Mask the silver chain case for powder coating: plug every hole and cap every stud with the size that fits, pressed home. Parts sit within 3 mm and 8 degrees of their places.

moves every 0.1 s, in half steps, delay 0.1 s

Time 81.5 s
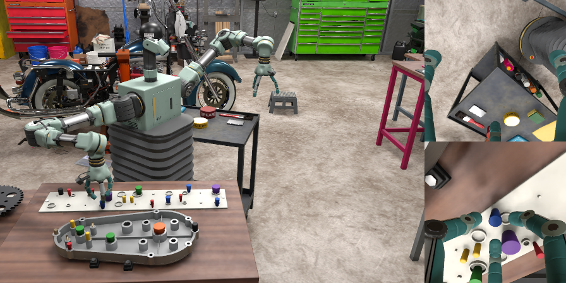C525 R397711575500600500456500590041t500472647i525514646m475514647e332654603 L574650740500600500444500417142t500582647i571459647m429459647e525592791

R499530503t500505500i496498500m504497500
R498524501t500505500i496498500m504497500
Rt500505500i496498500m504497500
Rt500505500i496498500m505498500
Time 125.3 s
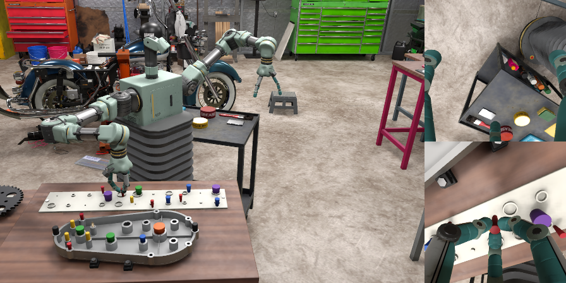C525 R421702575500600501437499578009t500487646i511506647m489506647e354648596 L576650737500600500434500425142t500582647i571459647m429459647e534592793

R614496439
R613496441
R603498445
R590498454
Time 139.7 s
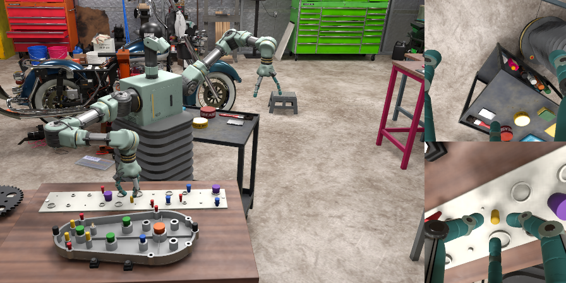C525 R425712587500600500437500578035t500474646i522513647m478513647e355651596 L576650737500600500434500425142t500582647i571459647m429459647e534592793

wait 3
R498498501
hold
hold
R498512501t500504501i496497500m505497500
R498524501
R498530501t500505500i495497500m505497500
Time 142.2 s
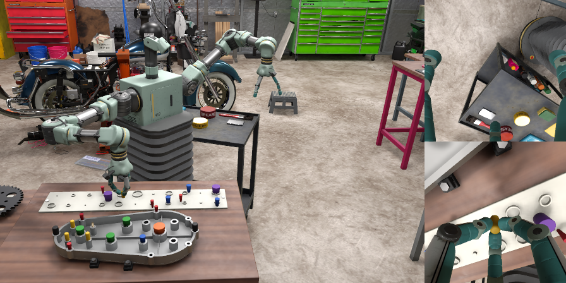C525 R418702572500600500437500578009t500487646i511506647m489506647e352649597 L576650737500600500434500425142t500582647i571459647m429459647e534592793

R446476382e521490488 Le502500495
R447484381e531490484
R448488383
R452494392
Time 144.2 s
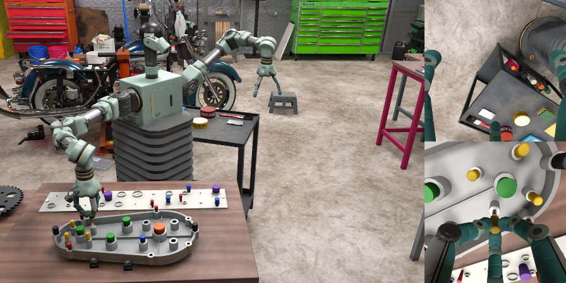C525 R400700532500600500437500578009t500487646i511506647m489506647e363647592 L576650737500600500434500425142t500582647i571459647m429459647e534592793

R500510504
R499514503
R499516503
R499512503
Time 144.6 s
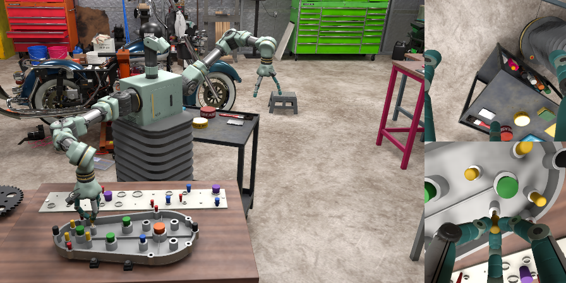C525 R401702532500600500437500578009t500487647i511506646m490506647e363648592 L576650737500600500434500425142t500582647i571459647m429459647e534592793

hold
hold
hold
hold
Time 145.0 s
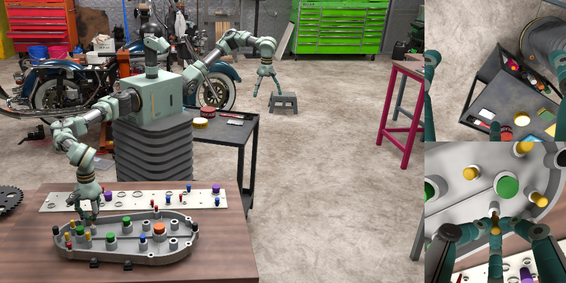C525 R401703532500600500437500578009t500488647i511506646m490507646e363648592 L576650737500600500434500425142t500582647i571459647m429459647e534592793

R500498500
R498492501m508494495
R499486503
R499480503
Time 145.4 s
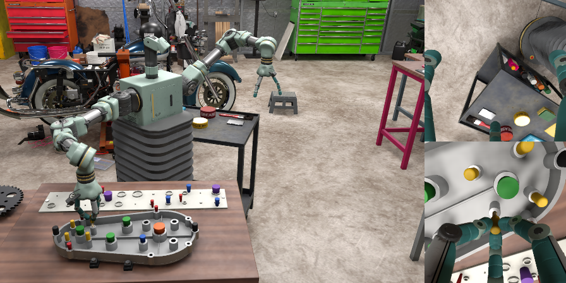C525 R401703532500600500437500578009t500487647i511506646m490506646e363648592 L576650737500600500434500425142t500582647i571459647m429459647e534592793

hold
hold
hold
hold
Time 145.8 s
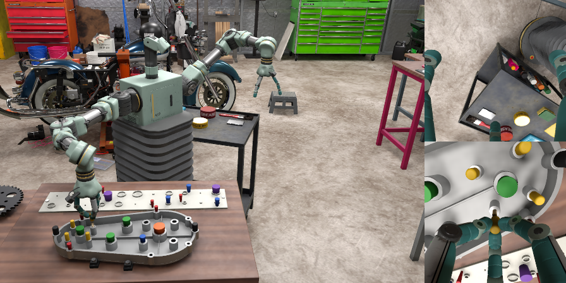C525 R401701532500600500437500578009t500487647i511506646m489506646e363648592 L576649737500600500434500425142t500582647i571459647m429459647e534592793

hold
R500498500
R501502497
R502504499
R501506502
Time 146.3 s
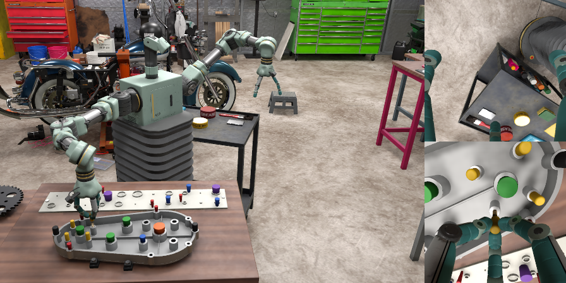C525 R401701532500600500437500578009t500487647i511506646m489506646e363648592 L576650737500600500434500425142t500582647i571459647m429459647e534592793

R499510503
R499514503t500507496m508496496
R499512503
hold
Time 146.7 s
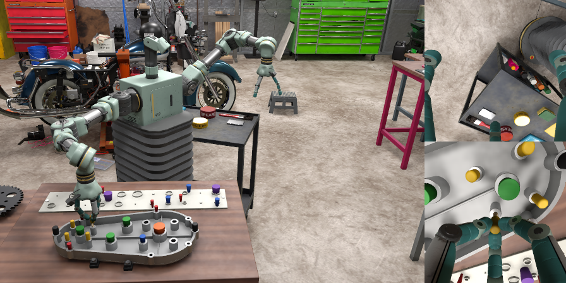C525 R401703532500600500437500578009t500487647i511506646m489506646e363648592 L576650737500600500434500425142t500582647i571459647m429459647e534592793

hold
hold
R500508504t500505498i494496497m506496497
R500518504t500502499i498499499m502499499
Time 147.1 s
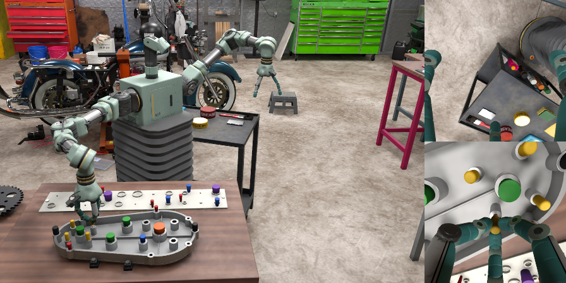C525 R401704531500600500437500578009t500487646i511506646m490506646e363649592 L576649737500600500434500425142t500582647i571459647m429459647e534592793

R499518503t500499500i501500500m499500500
R498506501t500498500i502501500m498501500
R499488503t500497500i503502500m497502500
R500474504
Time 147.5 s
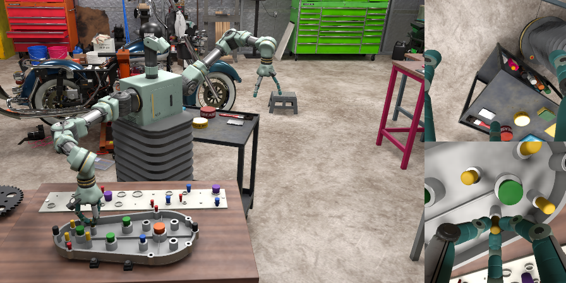C525 R401707531500600500437500578012t500486647i513507646m488507647e363650592 L576650737500600500434500425142t500582647i571459647m429459647e534592793

R500476504i501501500
R499484503t500499500m499501500
hold
Rt500499500
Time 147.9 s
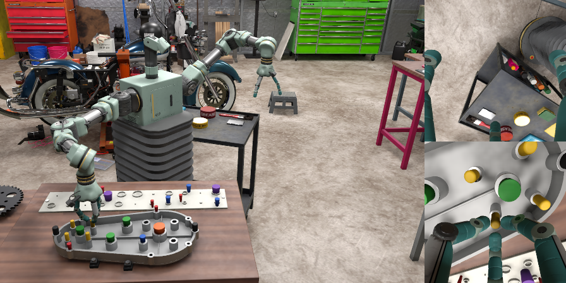C525 R401704532500600500437500578017t500484647i514509646m486508647e363649592 L576650737500600500434500425142t500582647i571459647m429459647e534592793

Ri501500500
Rt500505500i497498500m504497500
R499490503i496498500m505497500
R499484503t500505500i496498500
Rt500505500i496497500m505497500
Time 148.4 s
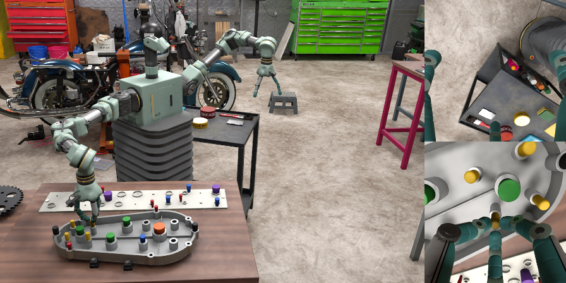C525 R401703531500600500437500578011t500487647i512507647m489507647e363649592 L576650737500600500434500425142t500582647i571459647m429459647e534592793

Rt500505500i496497500m505497500
R500498504t500505500i496497500m505497500
R499500503t500505500i495498500m505497499
R499502503i495498500
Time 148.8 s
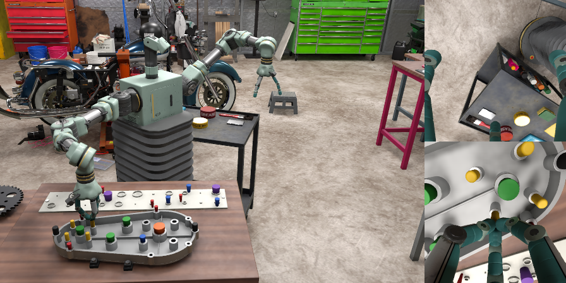C525 R401702532500600500437500578001t500492647i508504647m493504648e363648592 L576650737500600500434500425142t500582647i571459647m429459647e534592793

R499502503t500505498i495497498m506496497
R499508503t500506497i494496496m508495496
R499518503m507495496
R498528501t500510495i489494493m513492493
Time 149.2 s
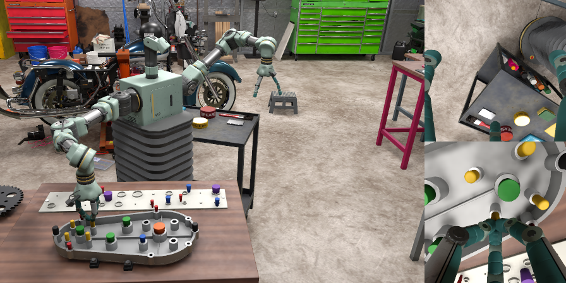C525 R401703531500600500437500578000t500493647i507504647m494504648e363649592 L576650737500600500434500425142t500582647i571459647m429459647e534592793

R496540501t500519488i477487483m524486482
R496540500t500527481i468482472m533480470
Rt500527481i467481471m534480469
R497540497
